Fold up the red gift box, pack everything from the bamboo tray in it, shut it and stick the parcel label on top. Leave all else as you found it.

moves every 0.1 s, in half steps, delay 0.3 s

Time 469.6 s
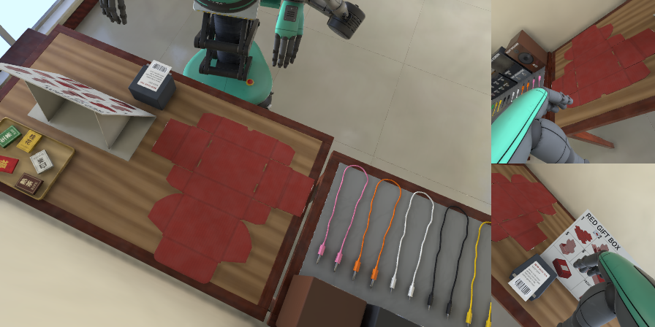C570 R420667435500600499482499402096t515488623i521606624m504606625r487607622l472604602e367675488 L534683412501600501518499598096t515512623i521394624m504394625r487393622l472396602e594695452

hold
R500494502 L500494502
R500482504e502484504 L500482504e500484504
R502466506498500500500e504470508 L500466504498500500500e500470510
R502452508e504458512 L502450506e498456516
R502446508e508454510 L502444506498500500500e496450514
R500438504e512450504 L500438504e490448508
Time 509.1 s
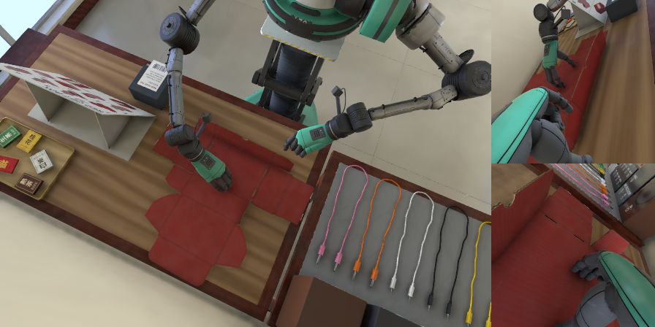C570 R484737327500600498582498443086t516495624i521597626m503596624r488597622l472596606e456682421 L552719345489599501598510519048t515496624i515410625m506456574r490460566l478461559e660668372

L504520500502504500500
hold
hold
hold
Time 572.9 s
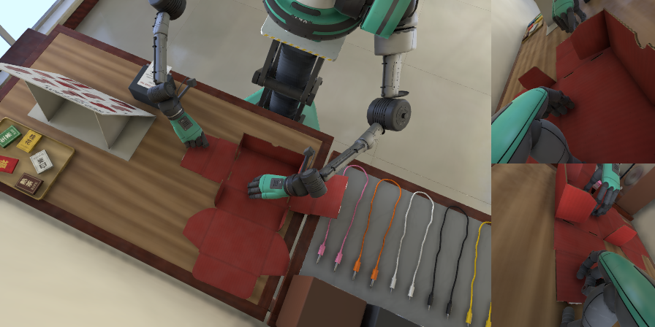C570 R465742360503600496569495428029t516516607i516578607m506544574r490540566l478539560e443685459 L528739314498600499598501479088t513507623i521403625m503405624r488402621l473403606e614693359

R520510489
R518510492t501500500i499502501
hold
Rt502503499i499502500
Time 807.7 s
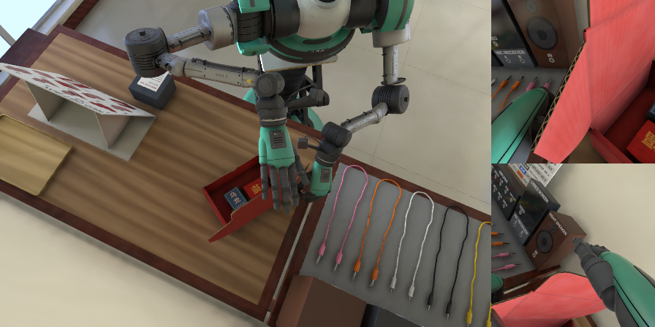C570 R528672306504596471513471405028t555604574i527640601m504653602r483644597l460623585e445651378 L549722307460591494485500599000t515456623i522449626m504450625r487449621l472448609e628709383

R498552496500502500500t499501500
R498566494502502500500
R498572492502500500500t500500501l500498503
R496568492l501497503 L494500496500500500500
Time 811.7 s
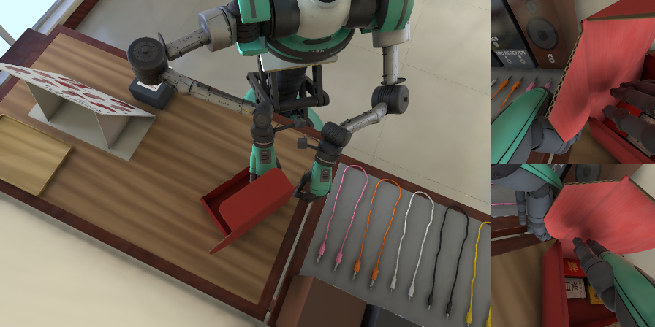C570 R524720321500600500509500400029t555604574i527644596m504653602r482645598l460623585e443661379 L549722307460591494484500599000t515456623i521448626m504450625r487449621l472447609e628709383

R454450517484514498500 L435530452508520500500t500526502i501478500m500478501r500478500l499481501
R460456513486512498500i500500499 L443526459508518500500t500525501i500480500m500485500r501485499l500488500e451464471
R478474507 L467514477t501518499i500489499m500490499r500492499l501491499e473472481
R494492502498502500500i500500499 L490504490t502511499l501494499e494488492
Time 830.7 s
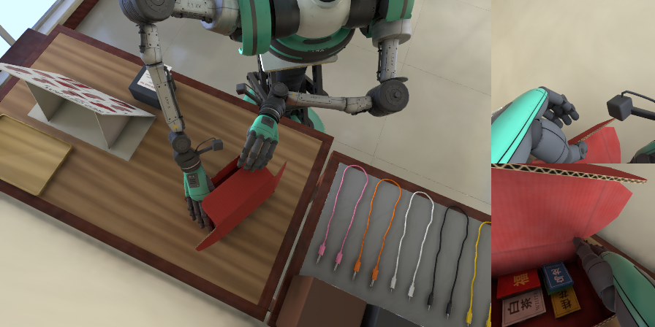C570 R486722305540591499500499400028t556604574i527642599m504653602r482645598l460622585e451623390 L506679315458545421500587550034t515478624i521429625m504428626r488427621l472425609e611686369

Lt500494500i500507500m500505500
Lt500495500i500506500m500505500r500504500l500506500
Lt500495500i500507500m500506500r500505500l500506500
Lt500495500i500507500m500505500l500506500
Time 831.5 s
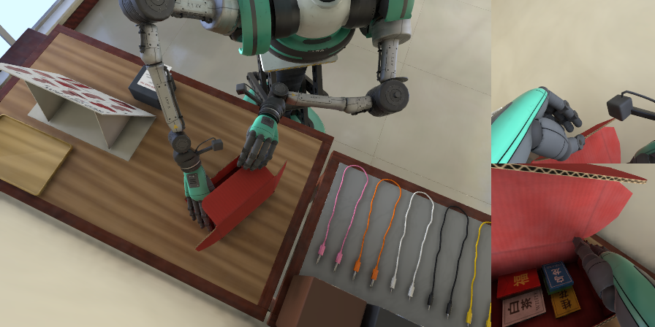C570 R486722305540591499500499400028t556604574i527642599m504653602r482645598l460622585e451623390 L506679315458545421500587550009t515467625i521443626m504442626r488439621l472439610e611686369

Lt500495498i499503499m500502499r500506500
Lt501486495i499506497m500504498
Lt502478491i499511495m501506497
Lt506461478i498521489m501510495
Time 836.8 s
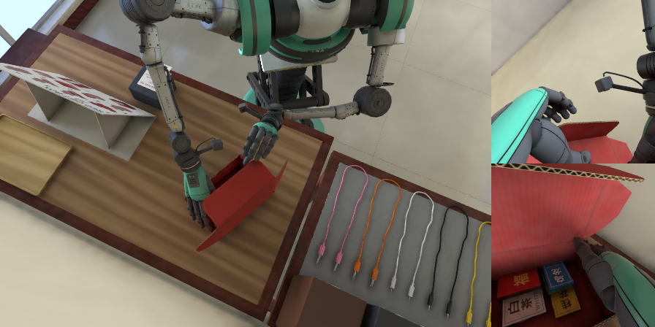C570 R486722305540591499500499400028t556604574i527642599m505653601r482645598l460622585e451623390 L509689324461510409501599511059t515490625i521416625m504416625r487416622l473414609e613711383

L488456494530476491500e441460477
Rm500500501 L488456494530476491500e439452478
L488458494530476491500e437448480
L490460492530478491500e440444484
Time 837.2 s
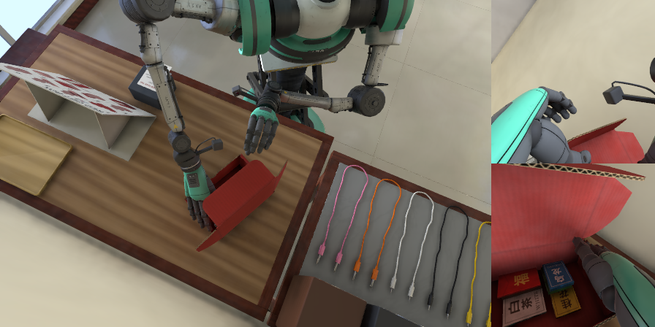C570 R486722305540591500500500400028t556604574i527642599m505654602r482645598l460622585e451623390 L509682326475528408503596529059t515490625i521416625m504416625r487416622l473414609e606709382

L490466488532482493500e448436481
Rm499500500 L492472482534486493500e467406469
Rm499500500 L493478476536490495500e489372456
L497482468536494495500e503362460
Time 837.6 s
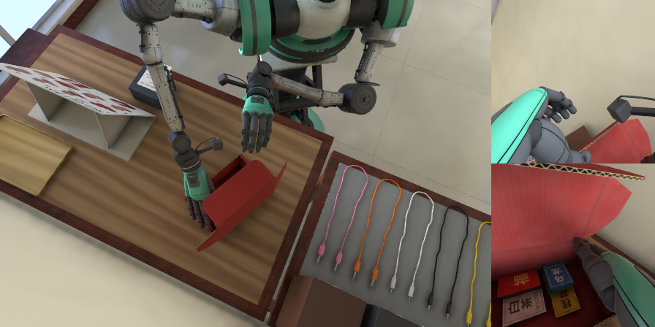C570 R486722305540591499500499400029t556604574i527642599m505654602r482645598l460622585e451623390 L508674325491548413502588548059t515490625i521416625m504416625r487416622l473414609e594699378

L501490464538498497500e505382474
L501494462540500499500e506406488
Rm499499500 L501494462540500501500e502414496
Rm499499499 L499496462540500499500e500410504
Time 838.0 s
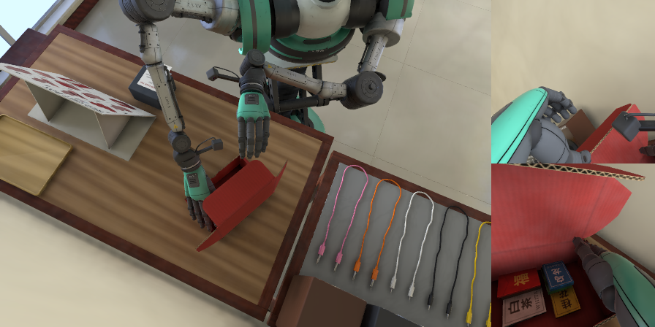C570 R486722305540591499500499400029t556604574i527642599m504654602r482645598l460622585e451623390 L507670320500567426500574567059t515490625i521416625m504416625r487416622l473414609e590677371

Rm499499499 L497500464540502499500e500396512
Rm499500498 L497502468538502499500e495376524
Rm500501497 L501498478526500501500e495386532
Rm500501496 L504496488e495424526
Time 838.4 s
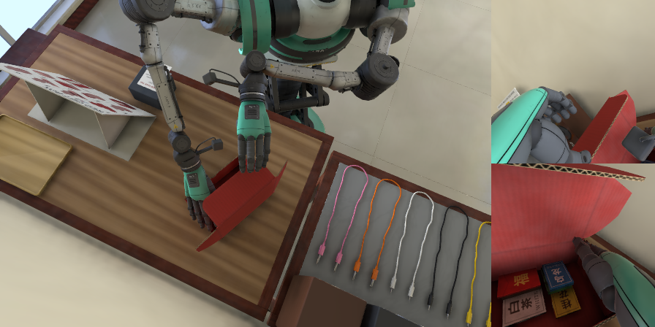C570 R486722305540591499500499400028t556604574i527642599m504653603r482645598l460622585e451623390 L507669314501583444500556583059t515490625i521416625m504416625r487416622l473414609e590659370

Rm499502495
Rm499502495
Rm500501499 L502500502502500500500
Rm500500502
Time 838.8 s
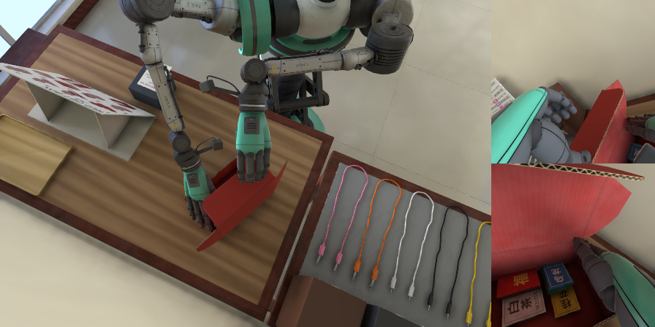C570 R486722305540591499500499400028t556604574i527642599m505654602r482645598l460622585e451623391 L507669309500593463499537593059t515490625i521416625m504416625r487416622l473414609e589638375

hold
Rm500498503 L500506498502502500500
L504530496508502500500
L506552494514504500500
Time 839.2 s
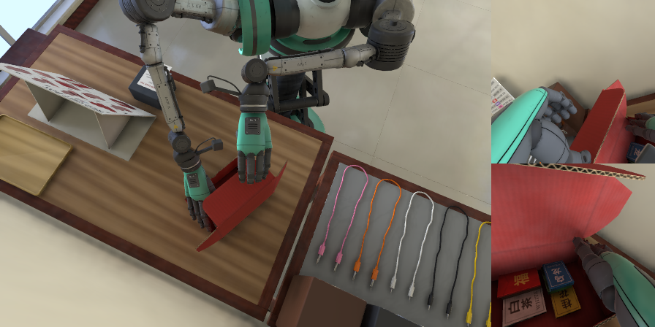C570 R486722305540591500500500400029t556604574i527642599m504655599r482645598l460622585e451623390 L507669309500593463499537593059t515490625i521416625m504416625r487416622l473414609e589637375

L506562494514504500500
L504560494512504500500
L504554498
L502548498
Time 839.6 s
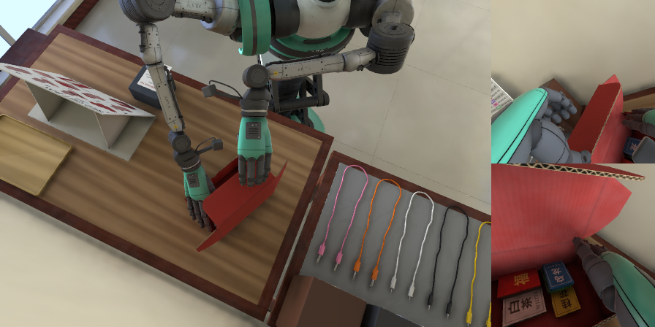C570 R486722305540591500500500400029t556604574i527642599m504654601r482645598l460622585e451623390 L508675309500595468501532595059t515490625i521416625m504416625r487416622l473414609e590640374

Rm501499501 L500544496e500536490
L500550492500500500500
Rm500499501r500500499 L498558490r501503501e502546490
L498558488500500502500e502548490
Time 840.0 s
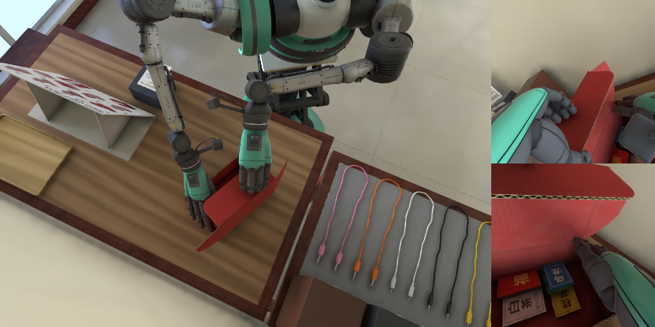C570 R486722305540591499500499400028t556604574i527642599m504654601r482645598l460622585e451623390 L508685308499596472502528596060t515491625i521416625m504415625r487415621l473414609e591645372

Rm498498502r500499500 L498546498r501503501e506548492
L500542508e504546492
Rm496498503 L502540512500500502500e508536494
Rm496498503r500500501 L502544514e510536496
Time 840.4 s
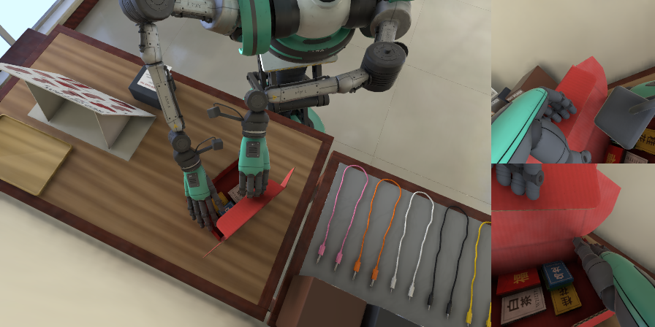C570 R486722305540591499500499400029t556604574i527642599m507654600r482645597l460622585e451623391 L508694307500596471503529596059t515490625i521416625m504416625r488416621l473414609e591653370

L502544516496500500500r499499500e508542496
Rm496497504 L500542518492500500500r499499500l499500500e508548498
Rm496497503 L500540518486500502500e510550498
Rm496498503 L500538516480500503500r500499500e508550502
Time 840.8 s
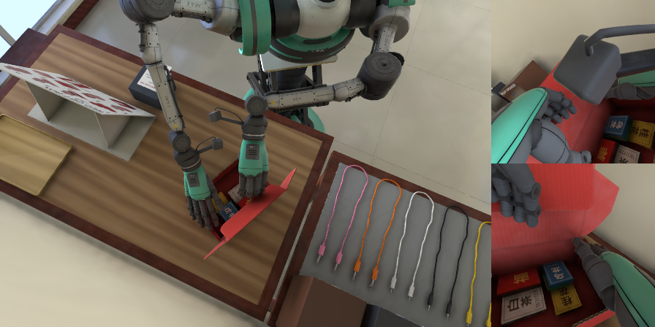C570 R486721305540591499500499400029t556604574i527642599m506654601r482645597l460622585e451623391 L508702309500595470503530595059t515490625i521416625m504416625r488417622l473414609e592660369

Rm497498502 L502538518474500501500e506552504
Rm499499501r500500499 L500532518472500501500e502548506
Rm500497503 L500520514
Rm501499501
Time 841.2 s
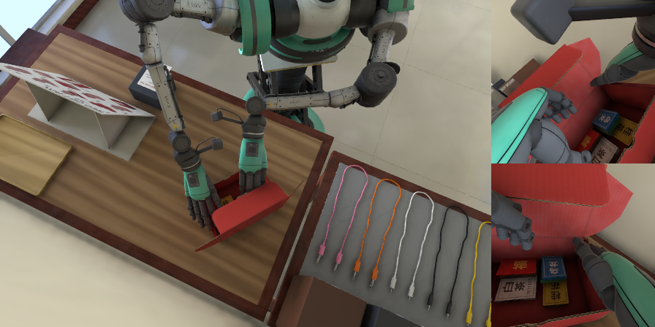C570 R486722305540591499500499400028t556604574i527642599m503653603r482644598l460622585e451623391 L508710312499592462503539592059t515490625i521416625m504416625r487416622l472414609e594670369

Rm501499500r500501500 L500500500498500500500
L500500500
Rm501500500
hold
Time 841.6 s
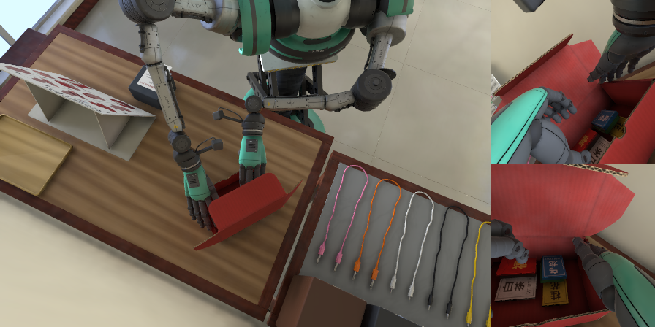C570 R486722305540591499500499400028t556604574i527642599m502652603r482644597l460622585e451623390 L508715314499587450502550587059t515490625i521416625m504416625r488416622l472414609e594676369

Rm501500501 L500494500510498500500
Rm502499501 L502490502524498499500e500506502
L502486504536500499500
L502488504540500499500
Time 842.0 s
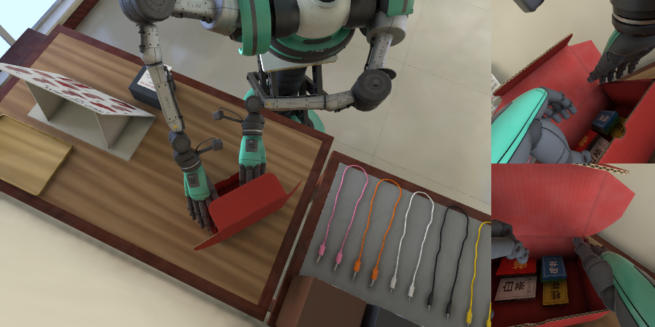C570 R486722305540591500500500400028t556604574i527642599m503653602r482645597l460622585e451623390 L508715314499586450503550586059t515490625i521416625m504416625r488416622l472414609e594676369

Rm501500500 L500490508540500499500e490486498
Ri500502498 L498496514538500499500e490478498
Ri500503497 L498502518534502499500e494474498
L500508518528502499500e496474498
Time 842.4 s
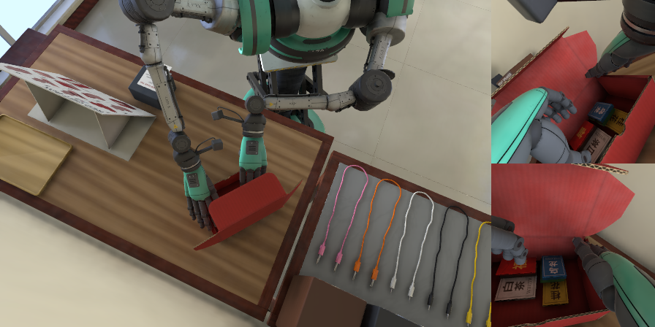C570 R486722305540591500500500400028t556604574i527642599m504653603r482645597l460622585e451623390 L509713315499595469502531595059t515490625i521416625m504416625r488416622l472414609e594677370

Ri500502497 L503518520522500499500e498478498
L502524518514500500500e500490498
L500526516508500500500e500502500
Ri500502498m499500500 L500528512504500500500
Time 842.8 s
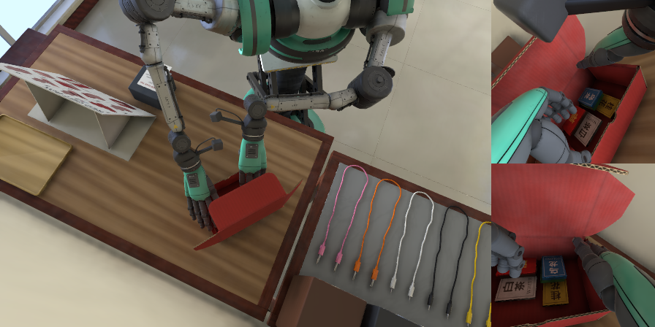C570 R486722305540591500500500400029t556604574i527644597m505653602r482645597l460622585e451622390 L508713319500600492503508600059t515490625i521416625m504416625r488416622l472414609e592672369

L500520508
L500510504502500500500
Ri500501499
hold
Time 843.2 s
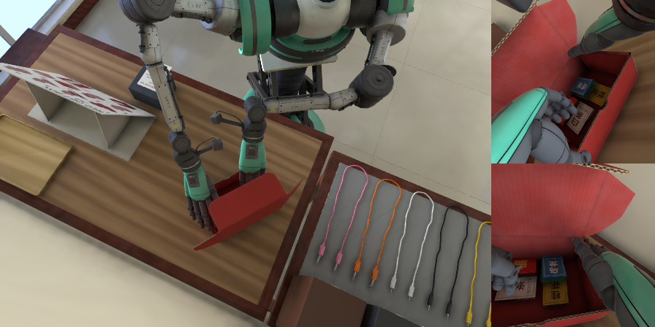C570 R486722305540591500500500400029t556604574i527643598m505653602r482645597l460622585e451623390 L509718323500600499503501600059t515490625i521416625m504416625r488416622l472414609e592672369

hold
R500490500 L506480502
R500482500 L514464506
R500478500 L530458511498500500500
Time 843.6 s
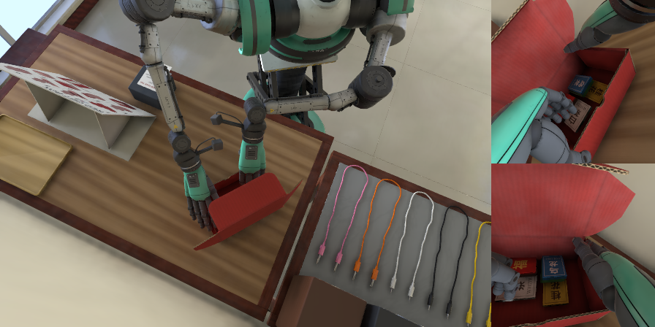C570 R486722305540591500500500400030t556604574i527645595m504653602r482645597l460622585e451623390 L509720323500600500503500600059t515490625i521416625m504416625r488416622l472414609e592672369

R502484502 L544466519e550472485
R502490500 L565478524498498500500e572466484
R502494500 L579486530498498500500e582474486
L589492534498498498500e592490492
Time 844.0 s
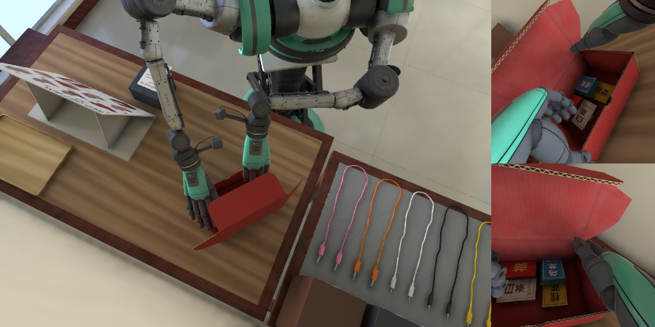C570 R486719305540591500500500400030t556604574i527645595m504653602r482645598l460622585e452620391 L512714325500600499503501600059t515490625i521416625m504416625r488416622l472414609e595671368

L597494534498498498500e594498498
L601496527e598500505
L603498521498498500500e600500511
L606500509e603502519
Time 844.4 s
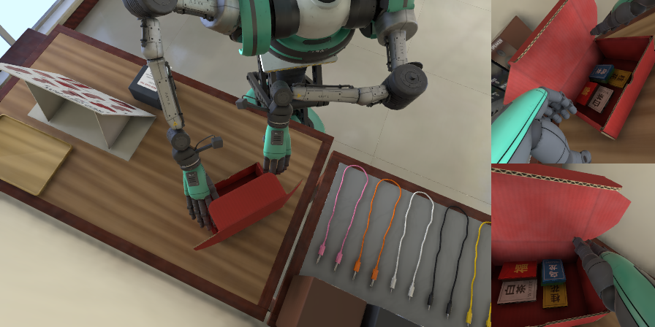C570 R486718305541591500500500400030t556604574i527645595m504653602r482645598l460622585e453619391 L528711331500600497502503600059t515490625i521416625m504416625r488416622l472414609e611666366

L610502499500498498500e605502527
R500498500 L614500491500496498500e605506537
L616502487498496498500e601514545
L616502485
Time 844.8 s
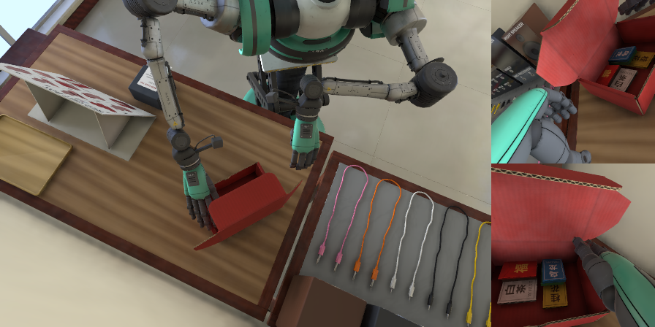C570 R486718305541591500500500400030t556604574i527645595m504653602r482645598l460622585e453619391 L546711334499600495500505600059t515490625i521416625m504416625r488416622l472414609e631666368

L616502485498498498500
L616502485498496500500
L616502483498496500500e584496574
L614502483498496500500e578494578
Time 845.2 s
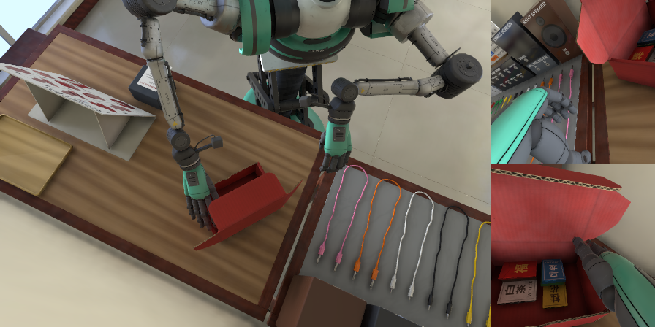C570 R486718305541591500500500400030t556604574i527645595m504653602r482645598l460622585e453619391 L571711332500600494499506600059t515490625i521416625m504416625r488416622l472414609e652668376

L614500485498496498500e568494580
L616500485498496498500e560496582
L608500485
L570502492498498500500
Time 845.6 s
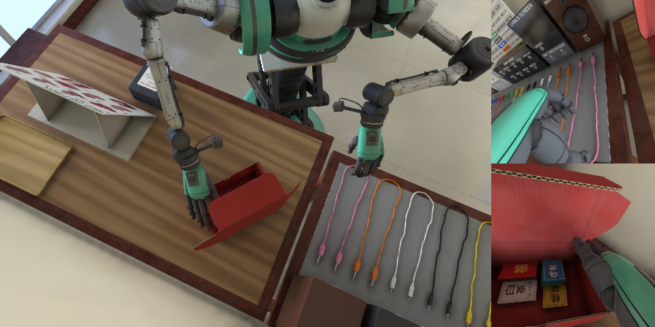C570 R486718305541591500500500400030t556604574i527645595m504653602r482645598l460622585e453619391 L591711329500600492496508600059t515490625i521416625m504416625r488416622l472414609e669668391

L528500497
L502500500
hold
hold
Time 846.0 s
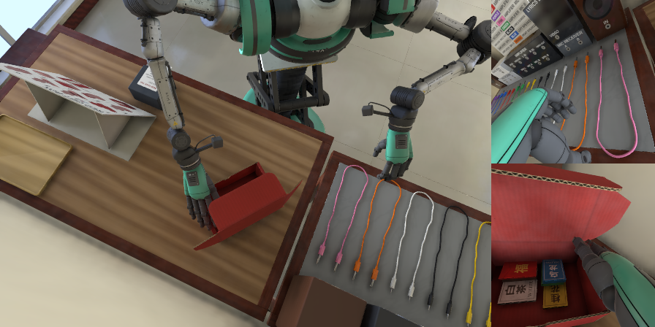C570 R486718305540591500500500400030t556604574i527645595m504653602r482645598l460622585e453619391 L612712327500600491494509599059t515490625i521416625m504416625r488416622l472414609e679668406

hold
Re490508506
hold
Re484514510
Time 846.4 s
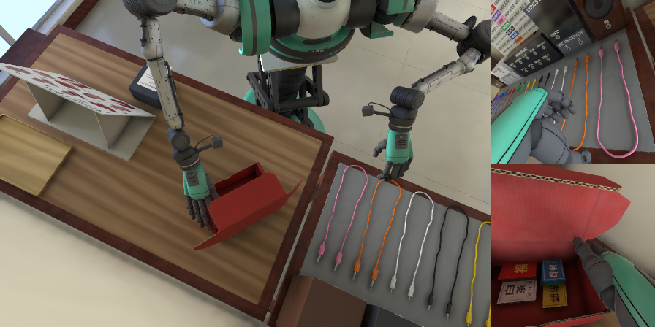C570 R486718305540591500500500400030t556604574i527645595m504653602r482645598l460622585e453619391 L612712327501600491494509599059t515490625i521416625m504416625r488416622l472414609e679668406

hold
Re484514508
hold
Re488512508
